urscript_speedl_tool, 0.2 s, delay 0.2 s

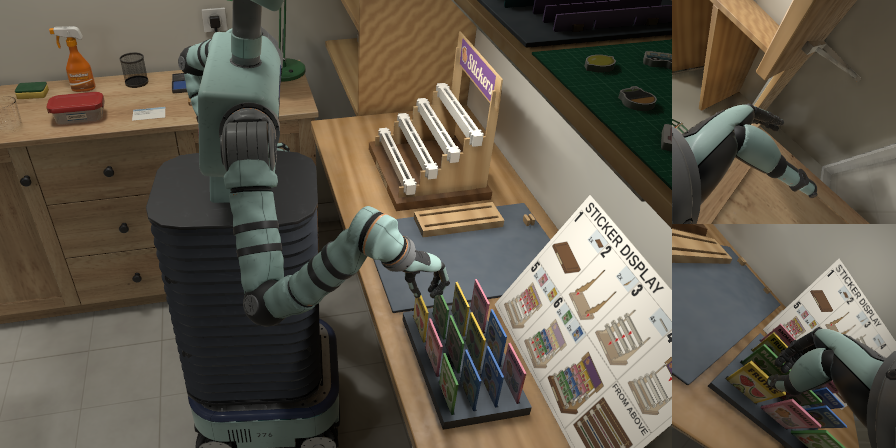R 160 862 892, 7 100 2, 98 -7 19, 15, tips 13 26 105, 18 53 105, 4 53 105. L -187 1115 1720, 45 82 35, -65 57 -51, 81, tips 13 10 103, 18 -89 104, 3 -90 105. Base. Camera 1844, 0 62 79, 100 1 0

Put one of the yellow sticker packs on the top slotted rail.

speedl(in_tool([-0.004, -0.013, 0.029, 0.00, 0.00, 0.00]), a=5) # right
rq_move(208) # right
set_thumb([0.000, 0.000, 0.000]) # right
set_index([0.000, 0.000, 0.000]) # right
set_middle([0.000, 0.000, 0.000]) # right
speedl(in_tool([0.000, 0.000, 0.000, 0.00, 0.00, 0.00]), a=5) # left
rq_move(0) # left
set_thumb([0.000, 0.000, 0.000]) # left
set_index([0.000, 0.000, 0.000]) # left
set_middle([0.000, 0.000, 0.000]) # left
set_base([0.000, 0.000, 0.00])
